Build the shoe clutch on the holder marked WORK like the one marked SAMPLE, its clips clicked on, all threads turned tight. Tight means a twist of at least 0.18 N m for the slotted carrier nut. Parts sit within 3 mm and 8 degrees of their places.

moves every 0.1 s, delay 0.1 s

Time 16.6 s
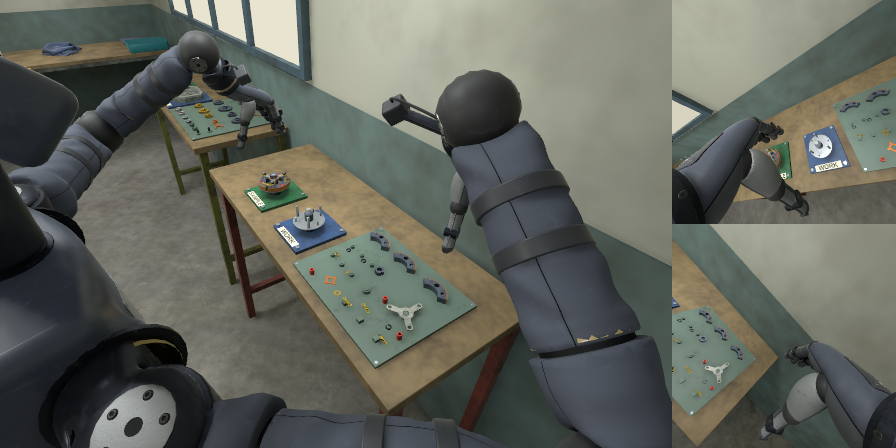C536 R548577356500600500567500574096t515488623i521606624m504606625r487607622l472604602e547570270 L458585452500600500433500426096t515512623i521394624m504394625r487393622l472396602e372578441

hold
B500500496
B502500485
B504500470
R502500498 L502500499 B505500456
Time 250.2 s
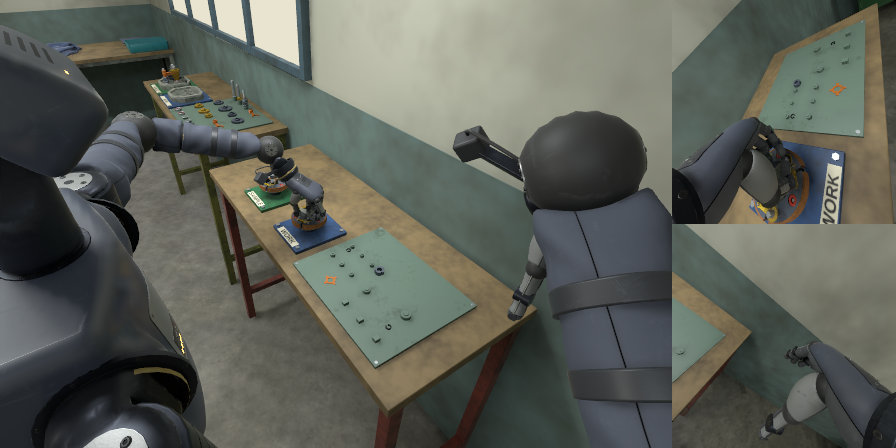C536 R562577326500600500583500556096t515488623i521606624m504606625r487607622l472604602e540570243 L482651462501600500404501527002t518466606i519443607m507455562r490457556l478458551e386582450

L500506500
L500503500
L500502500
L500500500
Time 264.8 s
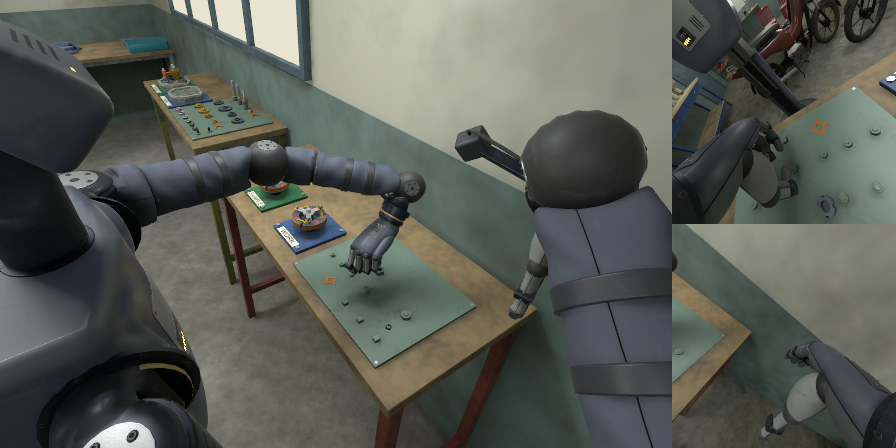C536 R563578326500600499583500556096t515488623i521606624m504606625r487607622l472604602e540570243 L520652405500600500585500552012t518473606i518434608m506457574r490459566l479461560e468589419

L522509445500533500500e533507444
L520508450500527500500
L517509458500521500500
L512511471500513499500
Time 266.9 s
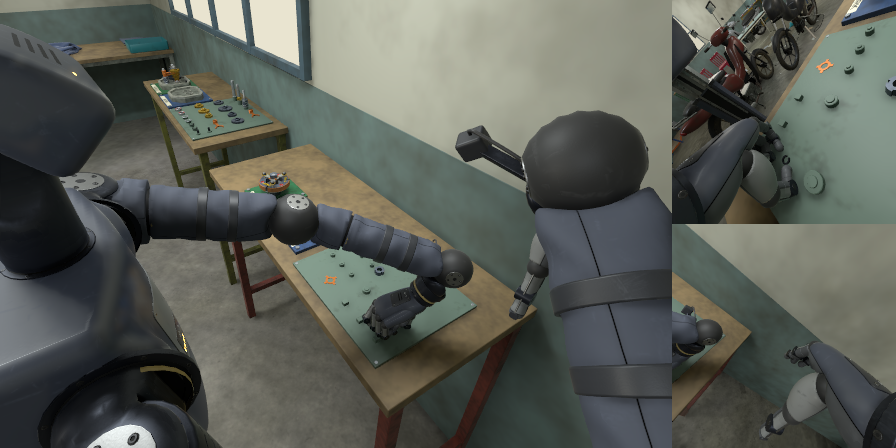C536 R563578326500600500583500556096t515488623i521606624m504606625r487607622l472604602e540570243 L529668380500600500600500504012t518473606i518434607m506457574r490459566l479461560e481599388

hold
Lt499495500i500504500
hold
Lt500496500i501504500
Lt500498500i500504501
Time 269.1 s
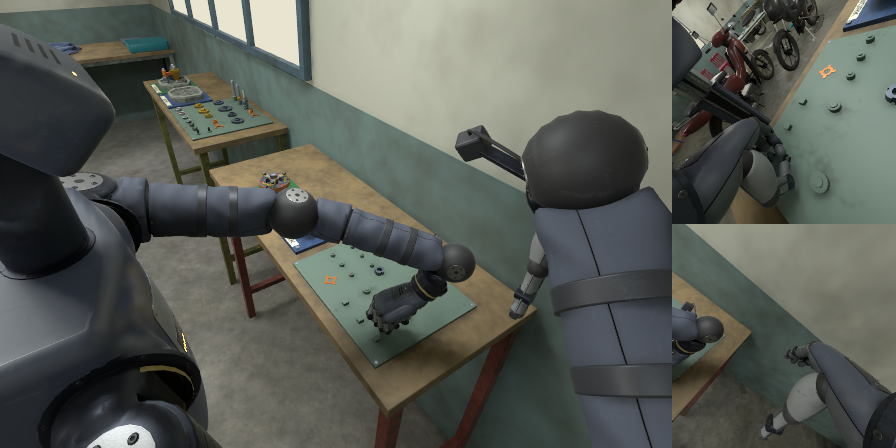C536 R563578326500600500583500556096t515488623i521606624m504606625r487607622l472604602e540570243 L529663380500600500600500504001t517466607i518443608m506456567r490458560l478459554e481596391

hold
hold
Lt501491496i502508496m500499498r500499498l500500499
hold
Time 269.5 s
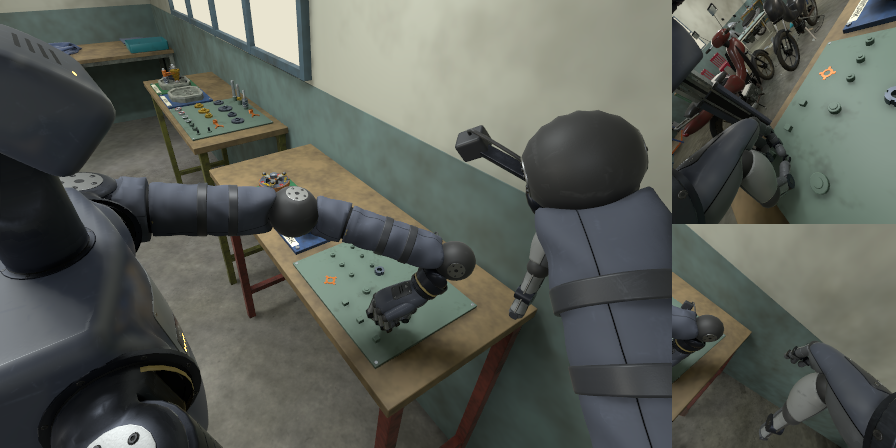C536 R563578326500600500583500556096t515488623i521606624m504606625r487607622l472604602e540570243 L529662380500600500600500504001t517466607i518443608m506456565r490458557l478458552e481596391

hold
L499488501500498500500
L496476505500495500500
L488476520500489500500
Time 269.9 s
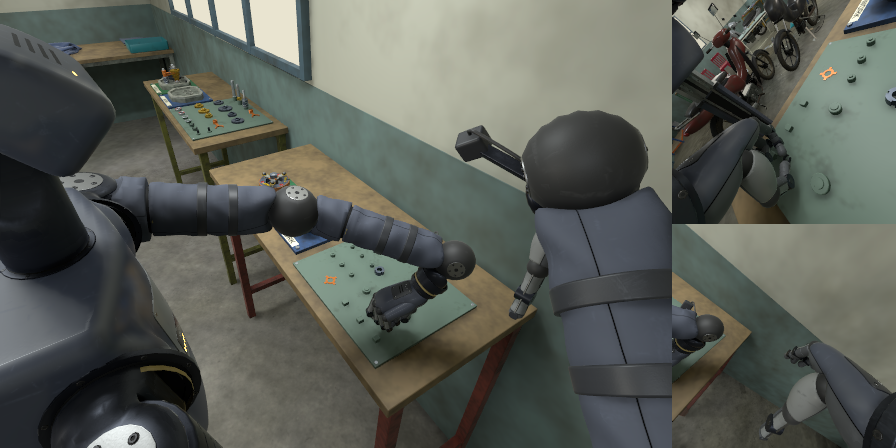C536 R563578326500600500583500556096t515488623i521606624m504606625r487607622l472604602e540570243 L529659380500600500600500506002t517466607i519443608m506455563r490457556l478458551e480593395

L480482536500483500500
L474487546500479500500
L471491550500476500500e467490556
L470493550499474500500e463489552
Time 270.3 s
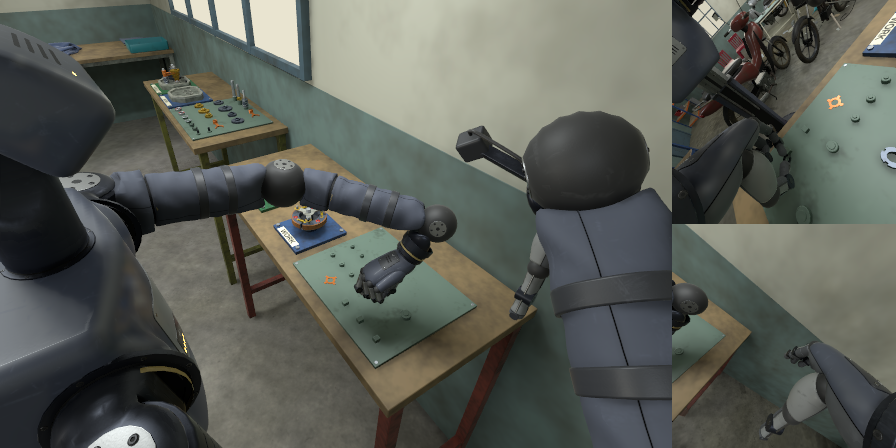C536 R563578326500600500583500556096t515488623i521606624m504606625r487607622l472604602e540571243 L519652396500600500595499532002t517466607i520443608m506455563r490457556l478458551e468590419

L471492549499474501500e459494545
L471492549500473501500e457497540
L471492550500472500500e456498536
L471492551500472500500e456496531
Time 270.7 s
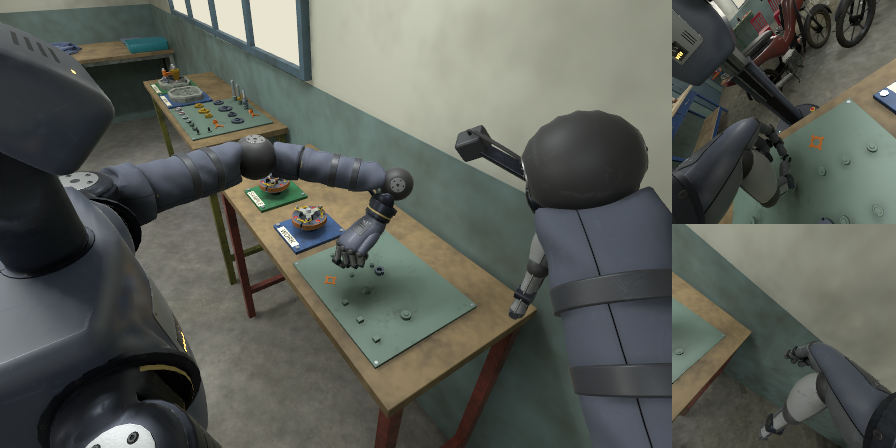C536 R563578326500600500583500556096t515488623i521606624m504606625r487607622l472604602e540570243 L507648418500600500574500567002t517466607i520443608m506455563r490457556l478458551e449588437

L471493550500472500500e456497526
L471493549500472500500e455498522
L471493549500472500500e459496519
L471493550500473500500e463496515
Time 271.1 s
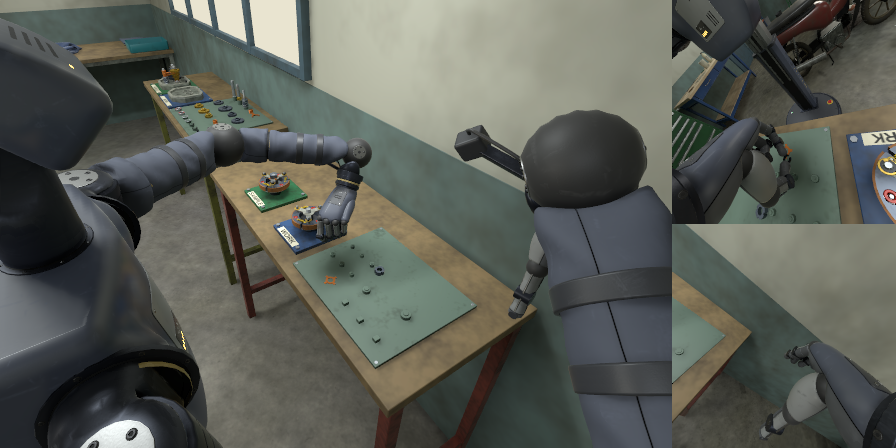C536 R563578326500600500583500556096t515488623i521606624m504606625r487607622l472604602e540570243 L495645437500600500544500590002t517466607i520443608m506455563r490457556l478458551e434587445

L471495550500475500500e467498511
L472497549500477500500e472498507
L472499547500479500500e477499505
L475500541500482500500
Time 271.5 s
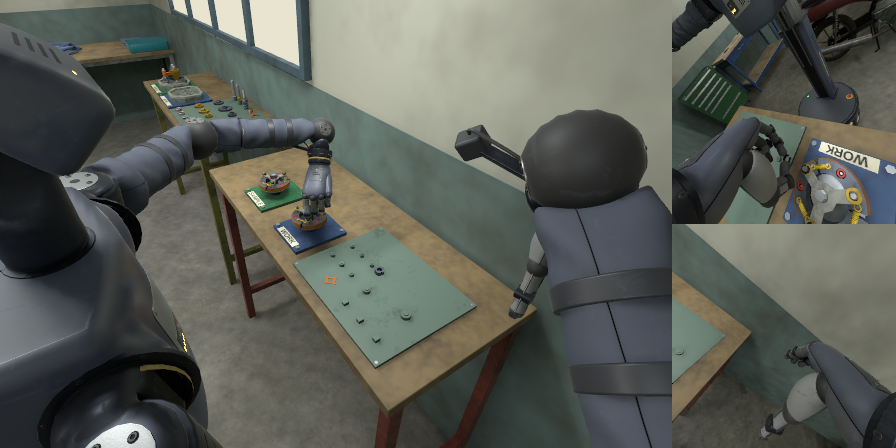C536 R562577326500600500583500556096t515488623i521606624m504606625r487607622l472604602e540570243 L481643461500600500503500600002t517466607i520443608m506455563r490457556l478458551e417585451

L480503534501486501500t502491495
L488509523501493501500
L494514512
L498511504
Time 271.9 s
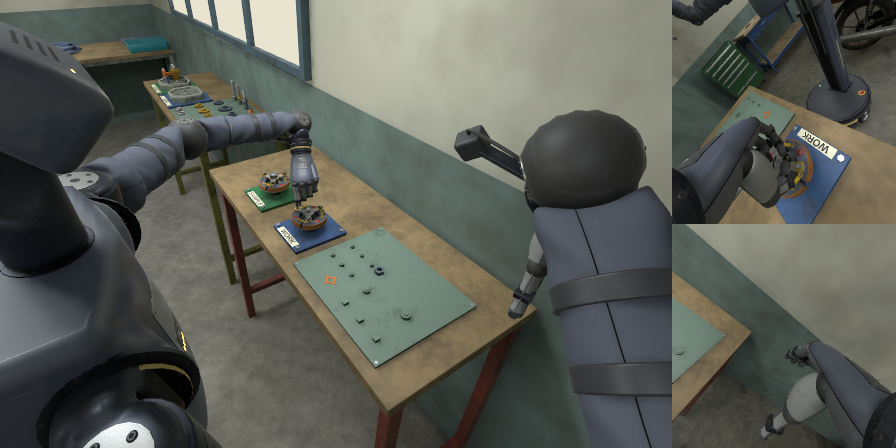C536 R562578326500600500583500556096t515488623i521606624m504606625r487607622l472604602e540570243 L473646474500600500486500599002t517466607i520443608m506455563r490457556l478458551e415587451

L499505501500500500500
hold
hold
hold
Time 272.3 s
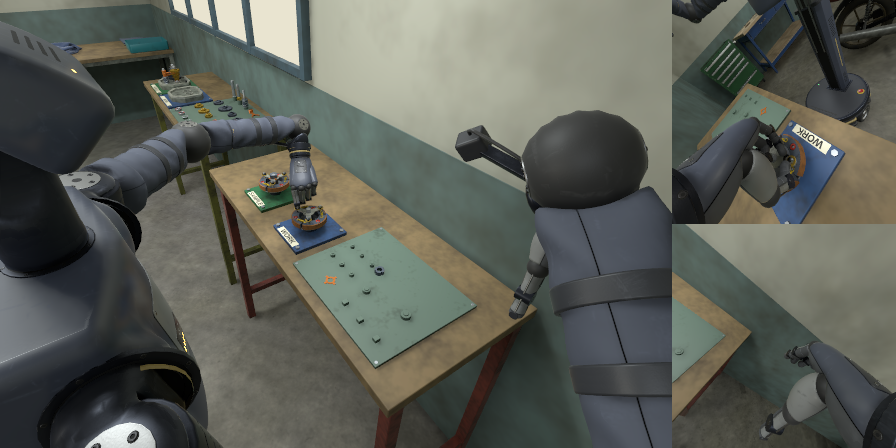C536 R563578326500600500583500556096t515488623i521606624m504606625r487607622l472604602e540570243 L473648475500600500486500599002t517466607i520443609m506455563r490457556l478458551e415588451

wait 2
L501501499
hold
L501502499
L500503500
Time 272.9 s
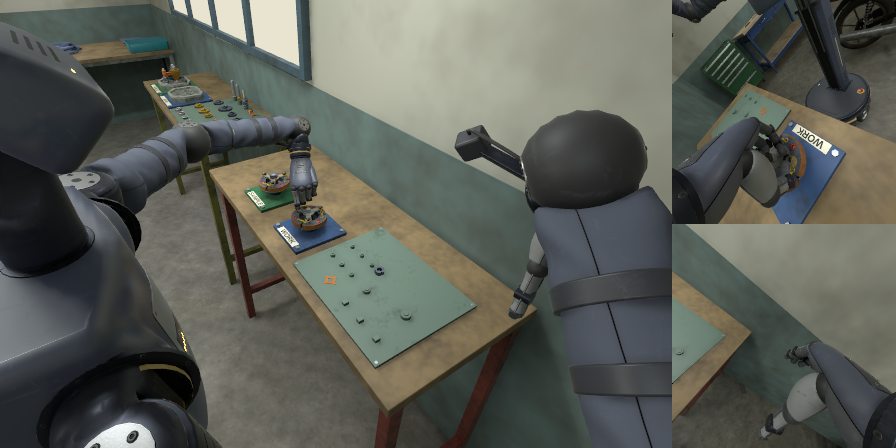C536 R563578326500600500583500556096t515488623i521606624m504606625r487607622l472604602e540570243 L473648475500600500486500599002t517466607i520443609m506455563r490457556l478458551e416588451

L500503500
L500503500
L500503500
L499504500
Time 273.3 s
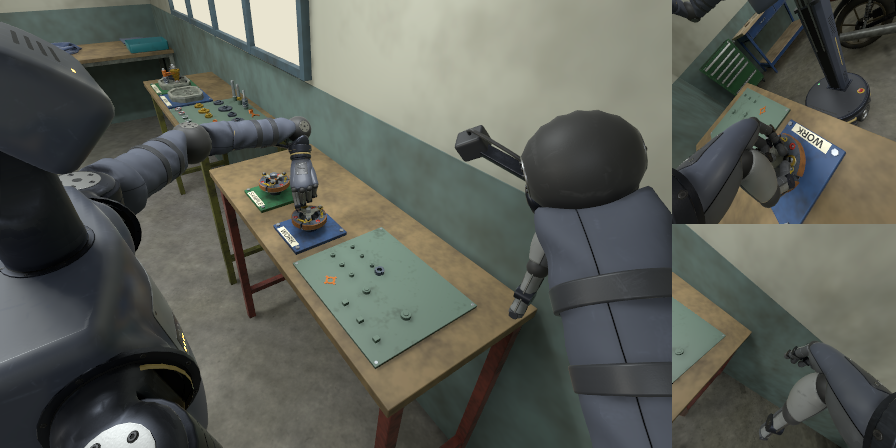C536 R563578326500600500583500556096t515488623i521606624m504606625r487607622l472604602e540570243 L473650475500600500486500599002t518466607i520443608m506455563r490457556l478458551e416589451

L500504499
L500503499
hold
hold
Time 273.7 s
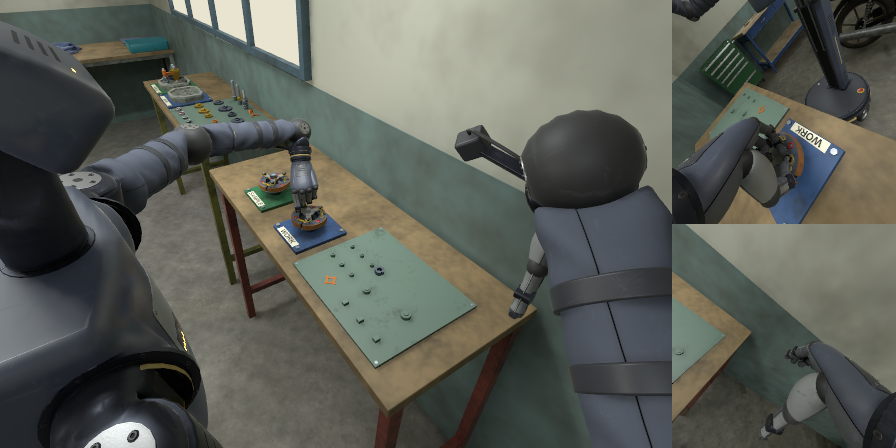C536 R563578326500600500583500556096t515488623i521606624m504606625r487607622l472604602e540570243 L473651474500600500486500599002t518466607i520444608m506455563r490457556l478458551e416589451

L500503500t503486492i501512493m500501500r500500501l501500500
L500505500t504480488i503517489
L499506500i502518488
L499508500t504479487i500518487r500500499
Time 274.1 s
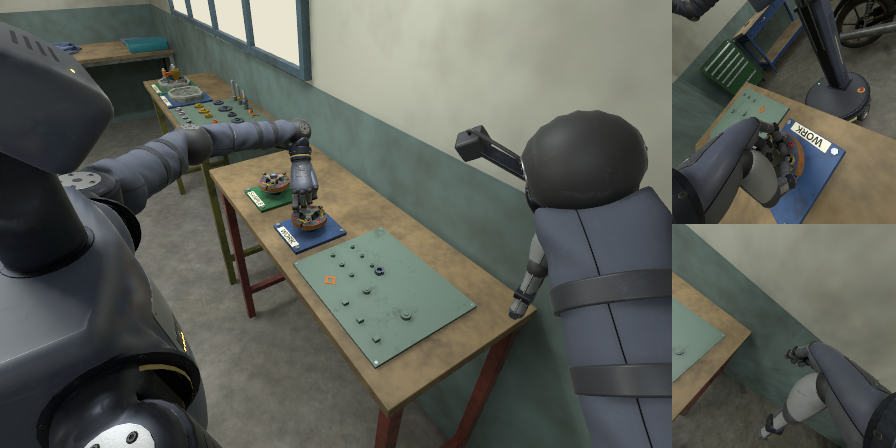C536 R563578326500600500583500556096t515488623i521606624m504606625r487607622l472604602e540570243 L474651474500600500486500599002t518466607i521444608m506455563r490457557l478458551e416589450

L499510500i503517488
L499512500500500500500i504517489m500499500
L499512500
L499513500t501480489
